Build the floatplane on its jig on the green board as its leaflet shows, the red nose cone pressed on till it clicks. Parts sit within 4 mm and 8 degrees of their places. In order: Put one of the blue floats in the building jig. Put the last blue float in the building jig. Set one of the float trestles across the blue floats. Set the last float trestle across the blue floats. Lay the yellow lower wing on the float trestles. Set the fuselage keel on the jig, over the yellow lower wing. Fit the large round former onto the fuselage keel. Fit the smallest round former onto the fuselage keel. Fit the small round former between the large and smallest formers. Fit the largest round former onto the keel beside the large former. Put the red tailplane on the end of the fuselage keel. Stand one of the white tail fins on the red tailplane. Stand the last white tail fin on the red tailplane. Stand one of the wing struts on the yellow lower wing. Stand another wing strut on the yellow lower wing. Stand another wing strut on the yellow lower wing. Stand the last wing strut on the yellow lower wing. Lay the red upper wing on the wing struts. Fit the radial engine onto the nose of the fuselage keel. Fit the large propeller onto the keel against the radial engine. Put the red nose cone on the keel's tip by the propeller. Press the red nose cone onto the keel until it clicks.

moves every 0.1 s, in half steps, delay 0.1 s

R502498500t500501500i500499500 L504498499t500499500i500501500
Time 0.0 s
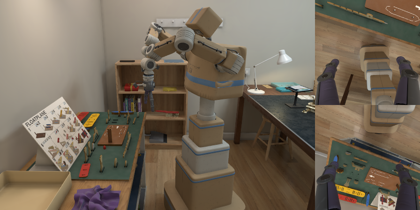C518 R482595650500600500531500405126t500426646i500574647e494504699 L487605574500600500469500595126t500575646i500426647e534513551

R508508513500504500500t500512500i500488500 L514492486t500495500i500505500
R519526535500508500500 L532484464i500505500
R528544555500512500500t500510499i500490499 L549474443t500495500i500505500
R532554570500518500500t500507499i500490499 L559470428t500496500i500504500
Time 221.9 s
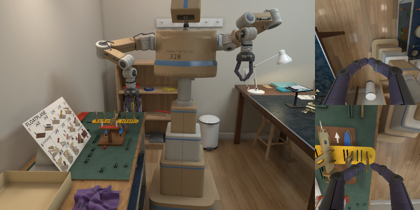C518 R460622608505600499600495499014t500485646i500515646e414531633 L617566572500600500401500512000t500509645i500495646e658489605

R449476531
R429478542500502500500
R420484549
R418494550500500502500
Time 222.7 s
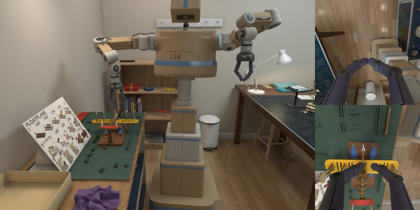C518 R431618624505600499600495498014t500485646i500515646e404526666 L617566572500600500401500512000t500509645i500495646e658489605

R420518551
R422510549
R431510542499500504500
R449510533e506502527 Le496500497
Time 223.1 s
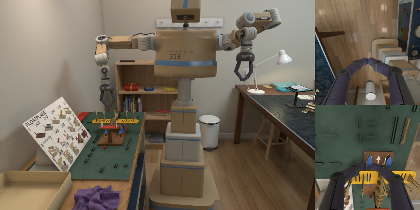C518 R413623634504600498600496497014t500485646i500515646e405524681 L617566572500600500401500512000t500509645i500495646e658489604

R475504518
hold
R502498502
hold
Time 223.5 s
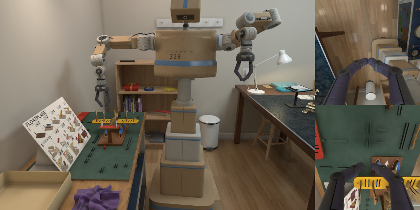C518 R406625639503600498600497497014t500485646i500515646e405525685 L617566572500600500401500512000t500509645i500495646e658489604

hold
R502506502e499500494 L502506502e501512496
R502520502e498508490 L502522502e501528496
R504536503e498520488 L504538503e500540498
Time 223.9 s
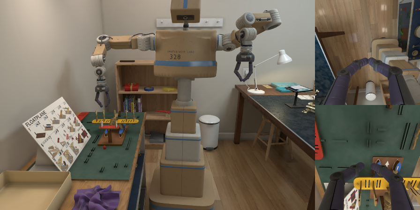C518 R406626639502600498600498497014t500485646i500515646e405525684 L616568572500600500401500512000t500509645i500495646e658490604

R504546501e498530486 L504548503e500546498
R502546500e498534488 L502548502e501548496
R502542500e500534490 L502544502e501546496
R502540502e499534492 L504540503e500542498
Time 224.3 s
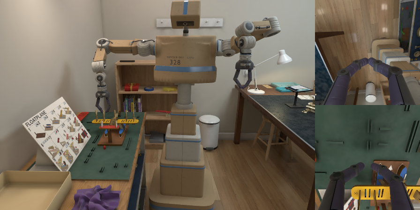C518 R406637639502600498600498497014t500485646i500515646e405530682 L616578572500600500401500512000t500509645i500495646e658500604

R504536503e499534494 L504538503e498540498
R502534502e499532494 L502536502e498538498
R502534500e499530492 L502536502e498538498
R502528500e501526494 L502528502e498534500
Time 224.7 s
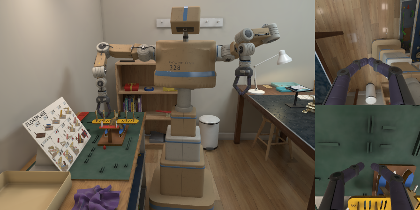C518 R406646639502600498600498497014t500485646i500515646e405537680 L617587572500600500401500512000t500509645i500495646e658509603

Re500514498 L502512502e498522502
R502500502
L504498503
hold
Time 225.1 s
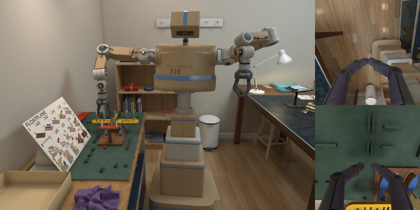C518 R406648639502600498600498497014t500485646i500515646e405541680 L617590572500600500401500512000t500509645i500495646e658514604

hold
R475498516t500496500i500504500
R447500530t500484500i500515500
R425502543498500500500t500473500i500527500
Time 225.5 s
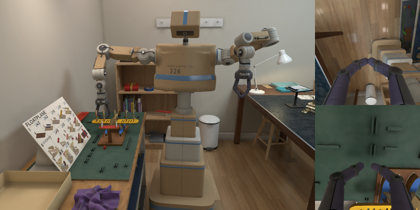C518 R404649640502600498600498497015t500484646i500516646e405540680 L617590572500600500401500512000t500509645i500495646e658513604

R412500549498500502500t500476500i500525500
R407500551i500516500
R407502551
R409502551497498504500
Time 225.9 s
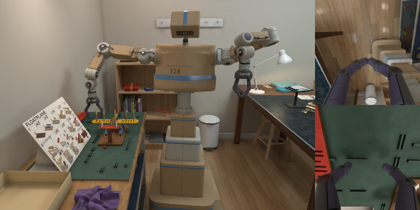C518 R383650650502600497600498497070t500456646i500542647e405538682 L617590572500600500401500512000t500509645i500495646e658514604

R407500551
R409500551
R409502551
R423502543499500504500
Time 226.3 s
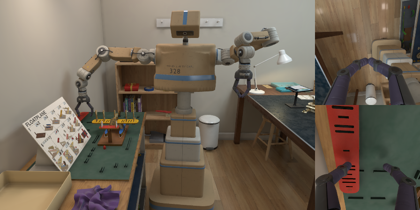C518 R362651661502600496600498498072t500455646i500543647e404543679 L617590572500600500401500512000t500509645i500495646e659514604

R443500532
R469498520
hold
hold
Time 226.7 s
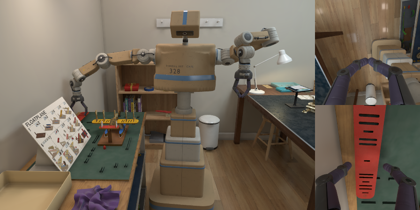C518 R352651666501600495600499499072t500455646i500543647e404554673 L617590572500600500401500512000t500509645i500495646e659514604

hold
hold
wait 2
R506496503
hold
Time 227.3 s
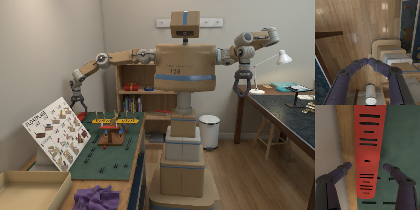C518 R352651666500600496600500498072t500455646i500543647e404555673 L617590572500600500401500512000t500509645i500495646e659514604

R504496503
hold
hold
R506516503
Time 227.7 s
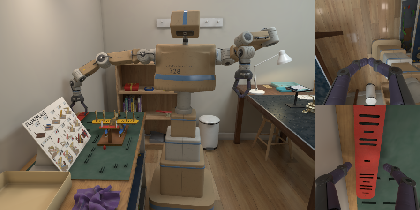C518 R352651666500600496600500498072t500455646i500543647e404554674 L617590572500600500401500512000t500509645i500495646e659514604

R506532503
R504524503500502502500
hold
hold
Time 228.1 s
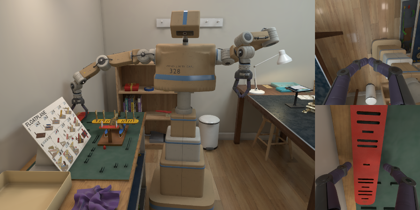C518 R352656666500600496600500498072t500455646i500543647e405558673 L617590572500600500401500512000t500509645i500495646e659514604

hold
Rt500505500i500495500
hold
Rt500505500i500495500
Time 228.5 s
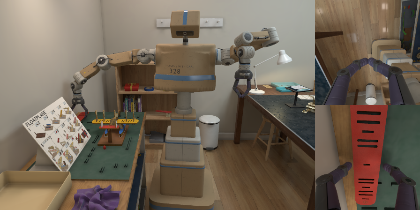C518 R352656666500600496600500498067t500458646i500542647e405557673 L617590572500600500401500512000t500509645i500495646e659514604

Rt500505500i500495500
Rt500505500i500495500
Rt500505500i500495500
Rt500501500i500499500
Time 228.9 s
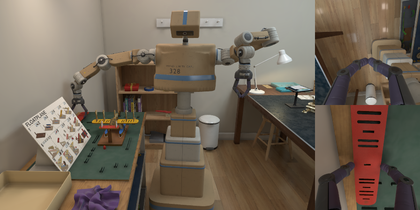C518 R352656666499600496600500498056t500464646i500536647e405557673 L617590572500600500401500512000t500509645i500495646e659514604

Rt500506499i500491499
hold
Rt500507499i500491499
Rt500507499i500490498
Rt500507499i500489498
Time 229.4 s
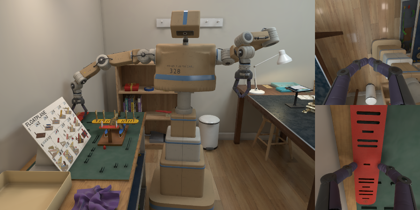C518 R352656666500600496600500498045t500469646i500531646e405557673 L617590572500600500401500512000t500509645i500495646e658514604

R502498502i500488498
R502488502t500508498i500487497
R504474503500498500500t500509498i500485497
R505448507500490500500t500510498i500484496
R510426514500482502500
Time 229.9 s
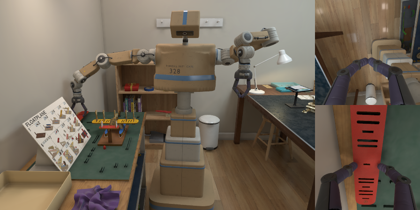C518 R352653666500600496600500499045t500469646i500530646e404555674 L616590572500600500401500512000t500509645i500495646e658514604

R524420530500474502500t500512497i500482495e507410546
R539424546500470500500t500513497i500480495e516410553
R561438550500468500500t500514496i500479494e526410555
R578444544500466500500
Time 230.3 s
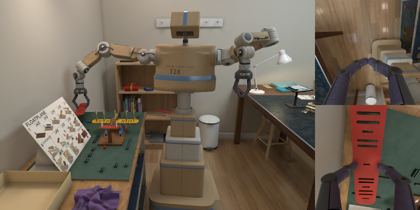C518 R358637673499600496598502519045t500469646i500530647e406536683 L617590572500600500401500512000t500509645i500495646e659514604

R592452522500464498500t500516496i500477493
R596454496500460498500t500517495i500475492
R594462470500460500500
R592466453500458500500t500518495i500473491
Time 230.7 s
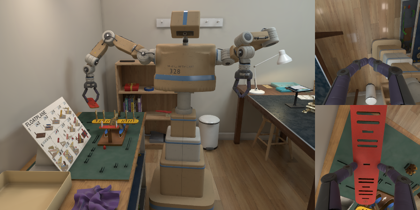C518 R377627676499600496589503545045t500469646i500530647e414517692 L617590572500600500401500512000t500509645i500495646e658514604

R586470442500458498500t500519494i500472490
R581474435502458498500t500520494i500470490
R576478428502458500500t500521493i500469489
R570480424500458500500t500522493i500468488
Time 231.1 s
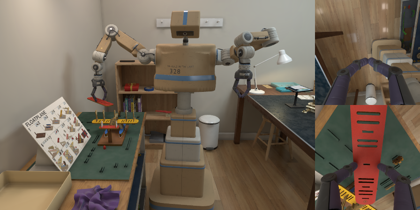C518 R395622663499600497571502571045t500469646i500530647e419508691 L617590572500600500401500512000t500509645i500495646e658514604

R571480420498456500500t500523492i500467487
R567482417500456500500t500524492i500466486
R564482415500458500500i500465486
R564484415500460498500t500525491i500463485
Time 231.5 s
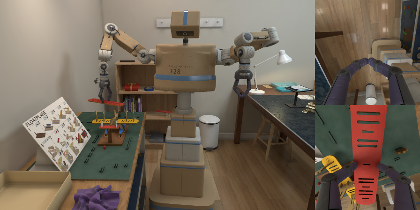C518 R410618645499600498544502590045t500469646i500530647e418506684 L617590572500600500401500512000t500509645i500495646e658514604

R562486414500460498500
R558486410500460500500t500527490i500461483
R556486411498462500500
R556488409498462500500t500529489i500459481
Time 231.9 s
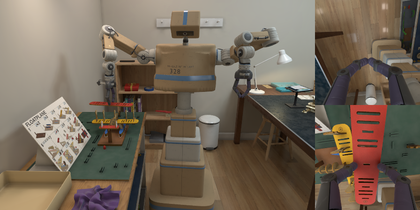C518 R423616626500600499515501599044t500469646i500530647e414509670 L617590572500600500401500512000t500509645i500495646e658514604

R555488407498464500500
R557488405498464500500t500530488i500457480
R555490405498466500500t500531488i500456479
R552492411498468500500t500532487i500455478e537502415
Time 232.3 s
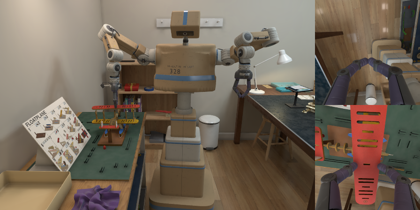C518 R435614606500600500488500599045t500469646i500530647e419508648 L617590572500600500401500512000t500509645i500495646e658514604

R548492422498474498500e525518431
R539494443498482498500e513522451
R521496469496490499500e506516473
R507496491
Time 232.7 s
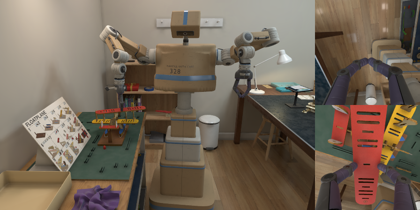C518 R444614591500600500471500596045t500469646i500530647e425510633 L617590572500600500401500512000t500509645i500495646e659514604

hold
hold
hold
hold
R498496502
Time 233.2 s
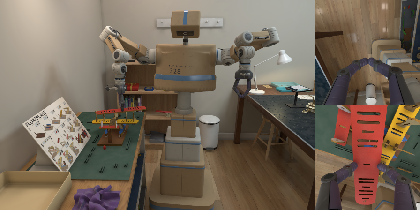C518 R445614590500600499471501596045t500469646i500530647e425510632 L617590572500600500401500512000t500509645i500495646e659513604

R496496501
hold
hold
hold
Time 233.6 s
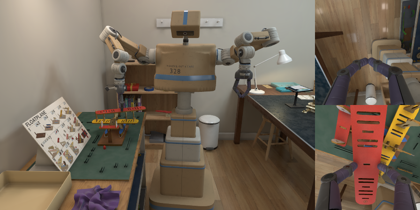C518 R444613590500600498471502596045t500469646i500530647e425510633 L617590572500600500401500512000t500509645i500495646e659513604

R500492502 L500494502
R500480502e511476496 L500482502e496484497
R501466504e517454493 L502464502e496466499
R501452504e517442494 L501450504e496456499
R502446502e514442498 L501446504e496454499
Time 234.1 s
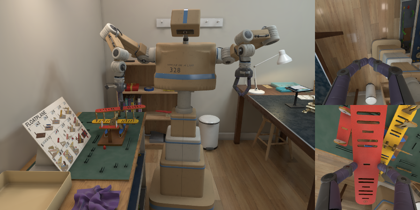C518 R444610590500600498471502596045t500469646i500530647e427505633 L617586572500600500401500512000t500509645i500495646e658510604

R502448502e513448496 L500450502e496456499
R500454502e509454495 L500456502e496458497
R500458502e509456493 L500460502e496460497
R500458502e509456493 L500458502e496460497
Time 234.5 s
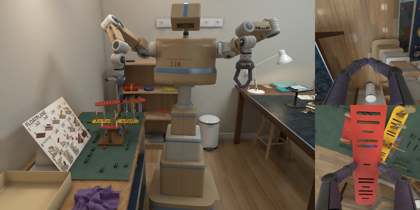C518 R444599590500600498471502596045t500469646i500530647e429493633 L617576572500600500401500512000t500509645i500495646e658500605

R502458502e509456493 L500458502e496460497
R502468502e506464489 L502470502e499468494
Re506480489 Le499482494
hold
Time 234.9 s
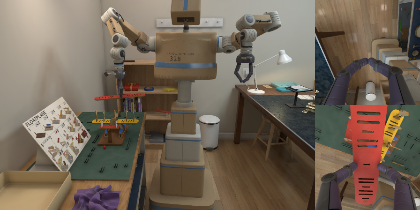C518 R444591590500600498471502596045t500469646i500530647e430484632 L617568572500600500401500512000t500509645i500495646e658492604

hold
hold
hold
L499496504
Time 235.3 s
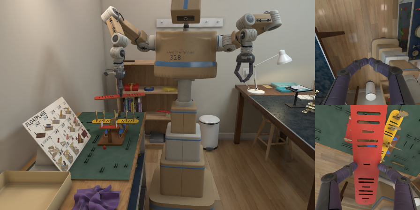C518 R444591590500600499471501596045t500469646i500530647e431483632 L617568572500600500401500512000t500509645i500495646e658491604

B501501495
B504504486
B508507476
B512510467
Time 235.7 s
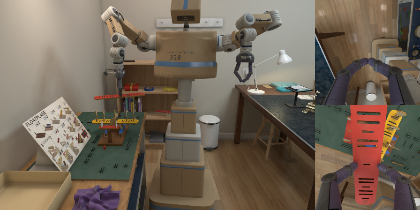C518 R443591591500600498472502596045t500469646i500530647e431483633 L616568571500600500401500513000t500509645i500495646e658491601

B515513457
B517515449
B520516442
B523518434
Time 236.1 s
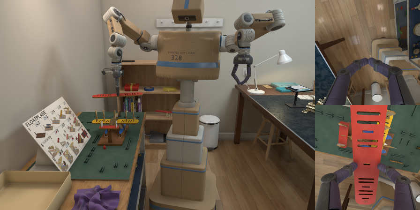C518 R439591598500600498485501599045t500469646i500530647e432483641 L607568555500600500403500526000t500509645i500495646e653491581

B524520429
B526521424
B527522421
B528522420
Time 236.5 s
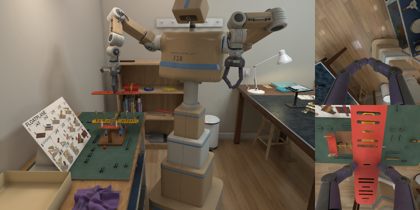C518 R434591611500600498506502600045t500469646i500530647e435483654 L589568533500600500411500546000t500509645i500495646e639491549

B528522421
B527522422
B526521423
B526521425
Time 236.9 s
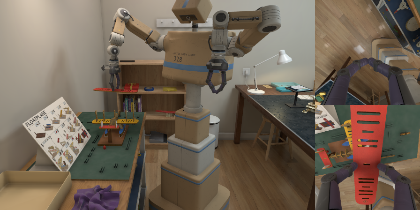C518 R431591626499600499530502596045t500469646i500530647e443483668 L563568514500600500424500565000t500509645i500495646e616491518

B524519432
B522518437
B519516445
B516513453
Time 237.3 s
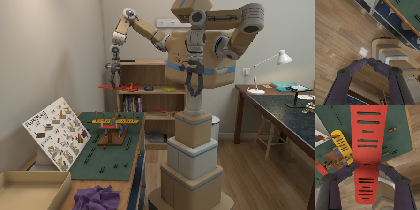C518 R431591640499600499549502587045t500469646i500530647e452483678 L537568502500600500440500580000t500509645i500495646e589491495

B513511460
B510509470
B507506480
B503503490
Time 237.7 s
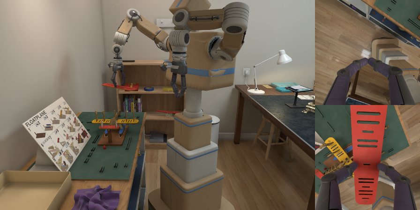C518 R433591648499600499559502580045t500469646i500530647e458483683 L521568498500600500450500587000t500509645i500495646e572491484

hold
hold
hold
hold
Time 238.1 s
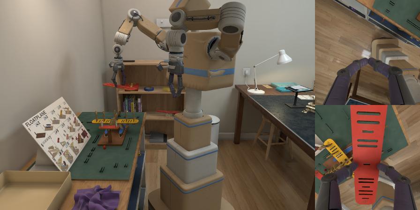C518 R434591649499600499561502579045t500469646i500530647e459483684 L519568498500600500452500588000t500509645i500495646e570491483

hold
B502504500
B508514500
B514525500
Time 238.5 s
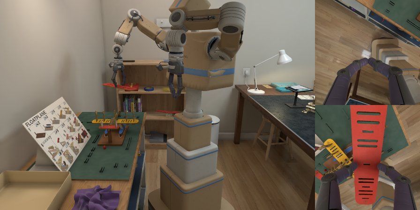C518 R433591648499600499561502579045t500469646i500530647e459483683 L519568497500600500452500587000t500509645i500495646e570491482

B520536499
B525544499
B529551500
B530553500
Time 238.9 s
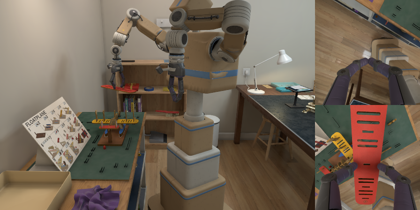C518 R433591631499600499561502579045t500469646i500530647e459483666 L519568480500600500452500588000t500509645i500495646e569491465

B530552500
B527548500
B523542500
B519533500
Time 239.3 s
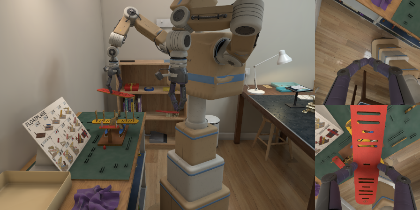C518 R433591608499600499561501579045t500469646i500530647e459483641 L518568457500600500452500588000t500509645i500495646e569491440

B513521500
B505509500
hold
hold
